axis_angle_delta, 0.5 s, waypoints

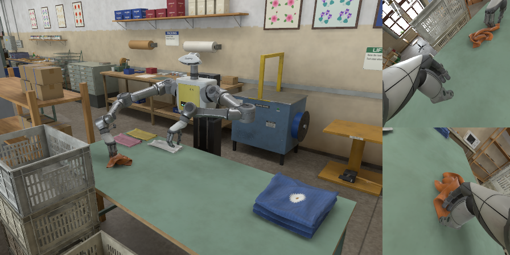R 740 -159 820, 1 3 -100, 24 97 3, 24, tips 15 31 134, 25 71 135, 7 71 135, -11 71 132. L 582 282 961, 0 0 -100, -97 26 0, 30, tips 15 -28 134, 24 -74 135, 7 -74 135, -11 -74 131. Base. Camera 1666 1351 1600, -71 -62 -33, -65 76 -1

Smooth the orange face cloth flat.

right position: 0.0 -0.1 -0.5; gripper: 2.4; thumb: 0.0 -0.1 0.0; index: 0.0 -0.1 0.0; middle: 0.0 0.0 0.0; ring: 0.0 0.0 0.0
left gripper: 3.0; thumb: 0.0 0.0 0.0; middle: 0.0 0.0 0.0
base: 0.0 0.0 0.0
